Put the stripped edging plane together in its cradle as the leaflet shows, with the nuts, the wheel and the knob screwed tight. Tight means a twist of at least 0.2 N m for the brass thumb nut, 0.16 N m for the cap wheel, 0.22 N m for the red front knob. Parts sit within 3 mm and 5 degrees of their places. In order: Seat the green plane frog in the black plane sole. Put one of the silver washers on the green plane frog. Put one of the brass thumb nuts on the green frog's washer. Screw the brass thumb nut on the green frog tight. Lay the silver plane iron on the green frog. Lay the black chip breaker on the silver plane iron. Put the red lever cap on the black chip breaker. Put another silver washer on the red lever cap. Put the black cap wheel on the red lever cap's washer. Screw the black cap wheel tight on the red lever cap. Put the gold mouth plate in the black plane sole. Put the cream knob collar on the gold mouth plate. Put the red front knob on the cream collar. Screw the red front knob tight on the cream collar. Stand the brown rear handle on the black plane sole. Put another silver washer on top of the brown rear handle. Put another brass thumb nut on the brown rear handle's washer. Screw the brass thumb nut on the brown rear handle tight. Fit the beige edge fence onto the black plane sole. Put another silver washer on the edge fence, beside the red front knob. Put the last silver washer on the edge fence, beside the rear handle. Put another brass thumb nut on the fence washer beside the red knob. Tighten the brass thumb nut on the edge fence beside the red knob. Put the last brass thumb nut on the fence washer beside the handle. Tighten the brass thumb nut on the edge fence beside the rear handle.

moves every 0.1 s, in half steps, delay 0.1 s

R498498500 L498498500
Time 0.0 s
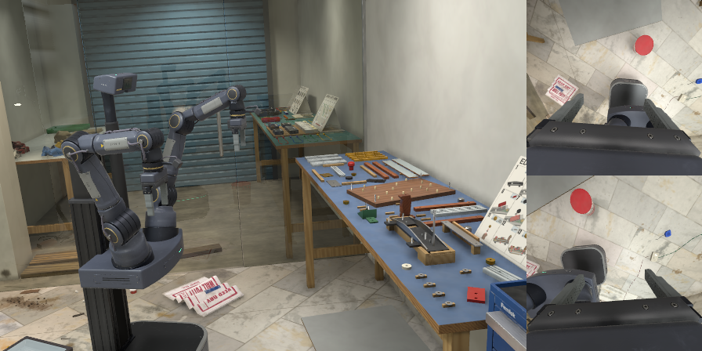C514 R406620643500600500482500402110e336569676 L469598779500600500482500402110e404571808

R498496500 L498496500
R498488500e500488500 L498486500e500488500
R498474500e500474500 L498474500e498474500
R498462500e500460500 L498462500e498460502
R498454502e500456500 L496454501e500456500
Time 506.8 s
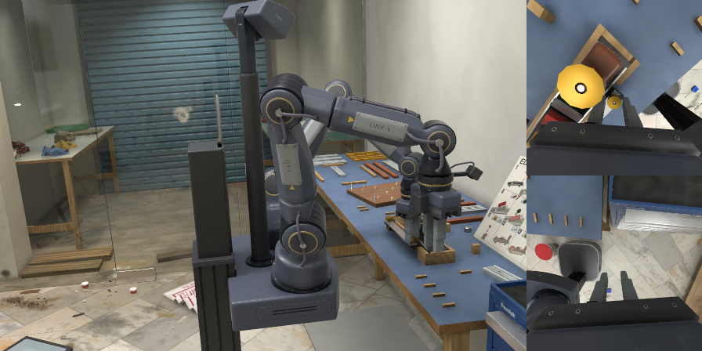C514 R582606496500600500527500404023e508525511 L605646612500600500441500419031e555537645

L499498501500384500500
L499498501499382499500
L497500500499392499491
L497500500500432500500
L499498501500482500500
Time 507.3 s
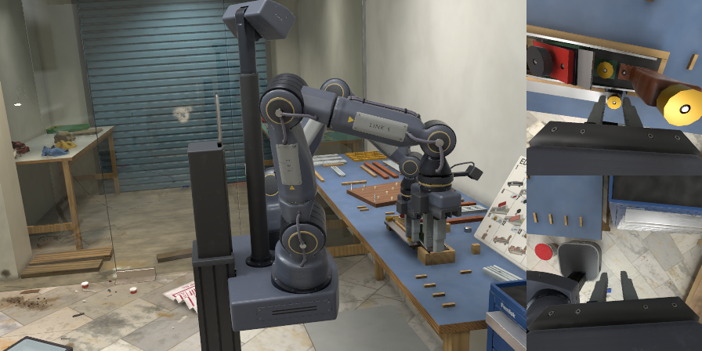C514 R582606496500600500527500404023e508525511 L605646612500600500537500407031e553535637

L497498503500544500500
L499498501500590500496
L499498501500612500500
L499498501500616500500
L499498501500618500500
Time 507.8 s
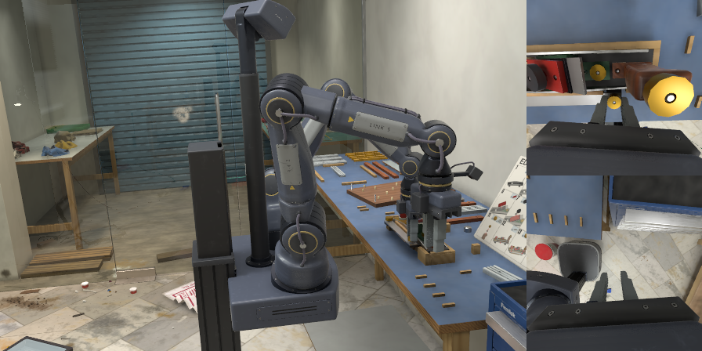C514 R582606496500600500527500404023e508525511 L605646612500600500478500402024e555536643

L499498501500618500500
L499498501500616500500
L499498501500610500500
L499498501500570500500
hold
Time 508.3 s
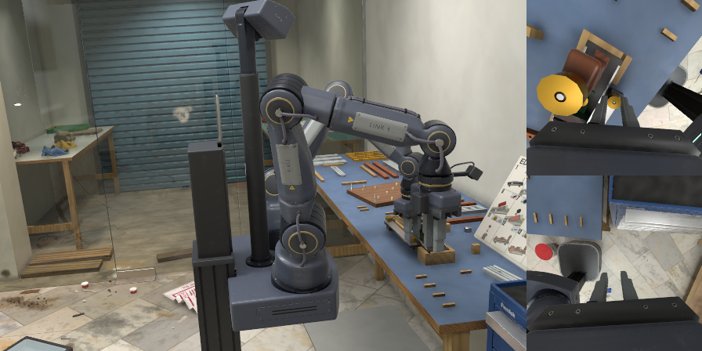C514 R582606496500600500527500404023e508525511 L605646612500600500405500468024e557539651

hold
hold
L499498501500498500514
L499498501500490500507
L499498501499452499500
L499498501499410499500
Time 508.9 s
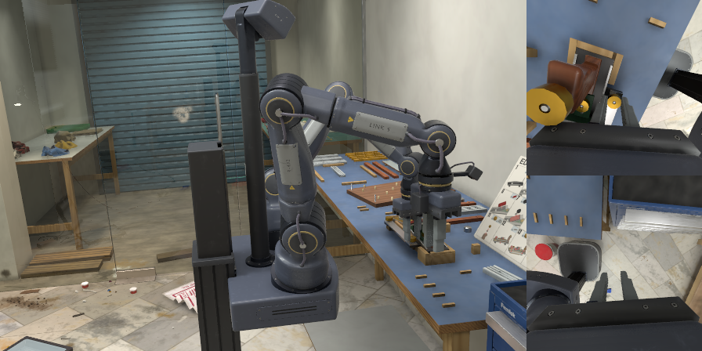C514 R582606496500600500527500404023e508525511 L605646612500600500406500465024e557539650

L497500500500388500500
L497500500500384500500
L497500500500382500500
L497498500500384500500
L497498500500382500500
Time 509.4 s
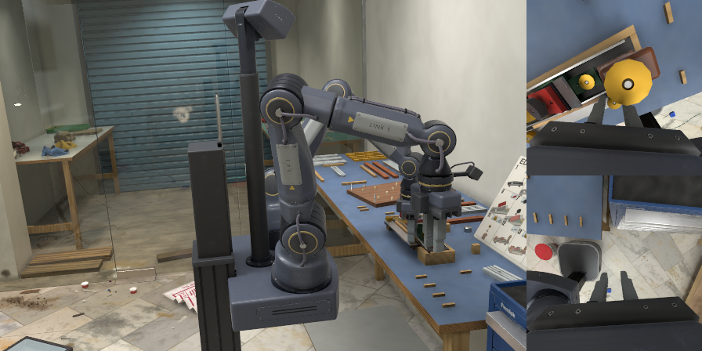C514 R582606496500600500527500404023e508525511 L605647612500600500478500403031e554536641

L499498501499390499491
L499498501499430499500
L499500501500484500500
L497500503500544500500
L497500500500590500496
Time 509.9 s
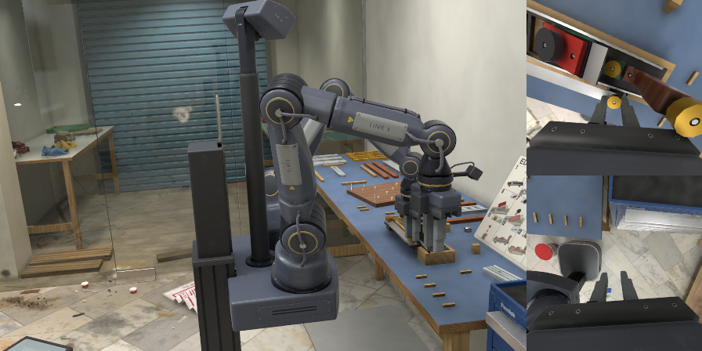C514 R582606496500600500527500404023e508525511 L605646612500600501533500406024e553535638

L497500500500612500500
L499500501500616500500
L499500501500616500500
L499500501500616500500
L499500501500618500500
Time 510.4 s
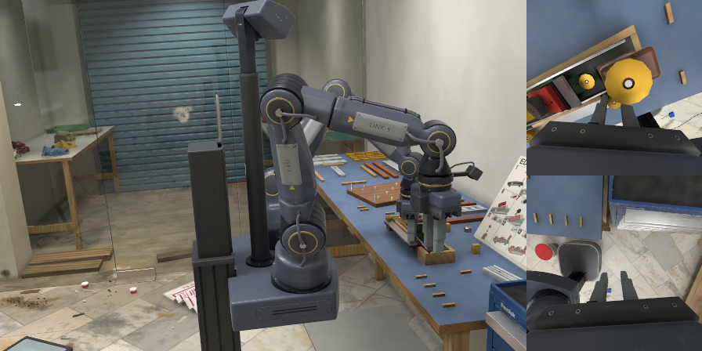C514 R582606496500600500527500404023e508525511 L605646612500600500441500420024e556537647

L499500501500610500515
L499500501500570500507
L499500501500518500500
L499500501500456500500
L499498501500410500500
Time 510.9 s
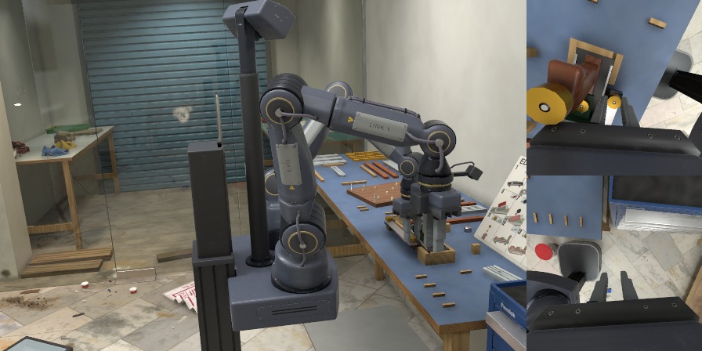C514 R582606496500600500527500404023e508525511 L605647612500600500409500458031e557539650

L497498500500386500500
L497498500500382500500
L497498500500382500500
L499498501500384500500
L499498501499382499500
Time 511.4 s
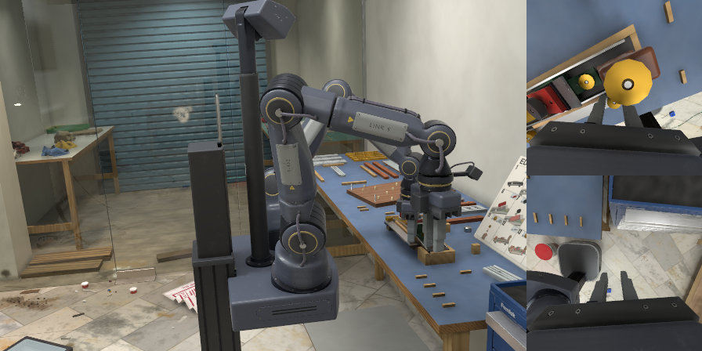C514 R582606496500600500527500404023e508525511 L605646612500600500489500401031e554536641

L497500500499392499491
L497498500500430500500
L499498501500482500500
L499500501500544500500
L497500503500590500500
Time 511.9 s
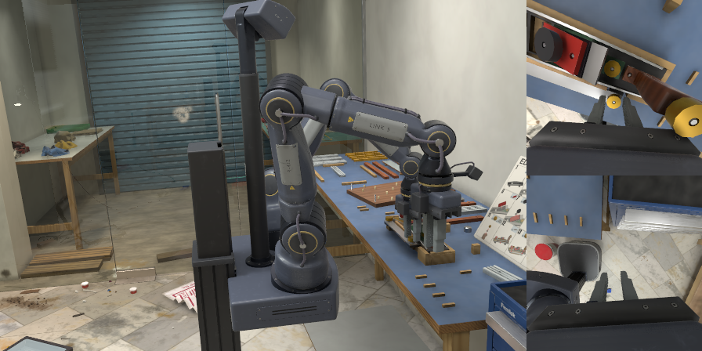C514 R582606496500600500527500404023e508525511 L605646612500600500534500406024e553535638

L497500500500614500496
L497500500500616500500
L499500501500618500500
L499500501500616500500
L499500501500618500500
